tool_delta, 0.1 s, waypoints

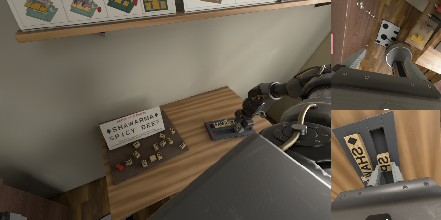R 441 707 502, 0 100 1, 17 1 -99, 29. L -483 540 9, 0 100 0, 82 0 57, 110. Base. Head -35 47. Camera 744, 0 73 68, 100 0 0

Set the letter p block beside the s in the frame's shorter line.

R531500501506500500492 L500500500 B500500500 E502500
